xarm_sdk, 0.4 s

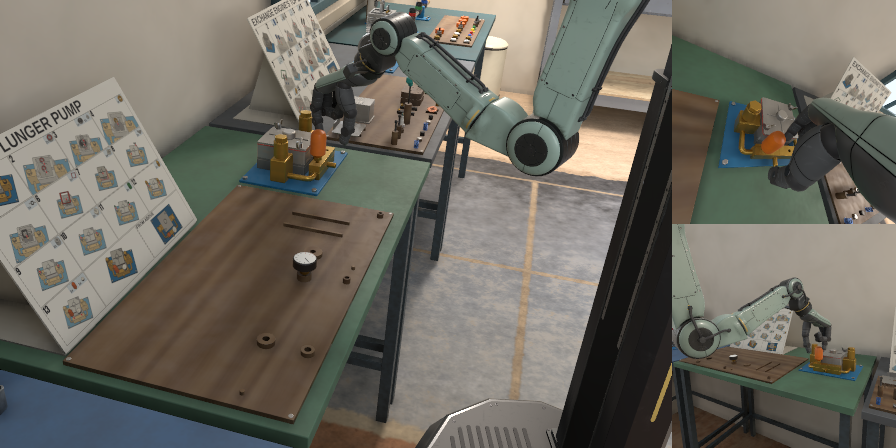R 491 -303 916, 1 0 -100, 70 -71 1, 33, tips 19 23 149, 18 99 151, 8 52 89, -13 49 79. Base. Camera 496 1088 1458, -1 -88 -48, -100 -1 6
arm.set_servo_cartesian([491.0, -303.4, 916.2, 179.6, -0.2, 44.5])
arm.set_gripper_position(246)
arm.move_thumb(19.4, 23.2, 148.7)
arm.move_index(18.0, 98.9, 150.6)
arm.move_middle(7.6, 52.3, 89.1)
arm.move_ring(-13.4, 48.5, 79.4)
base.move(0.0, 0.0, 0.0)

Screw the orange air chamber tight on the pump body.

arm.set_servo_cartesian([483.7, -273.7, 914.6, 180.0, 0.0, 44.5])
arm.set_gripper_position(190)
arm.move_thumb(19.4, 23.3, 148.7)
arm.move_index(20.3, 85.6, 149.7)
arm.move_middle(7.4, 52.3, 89.1)
arm.move_ring(-13.4, 48.5, 79.5)
base.move(-0.2, 0.0, 0.0)
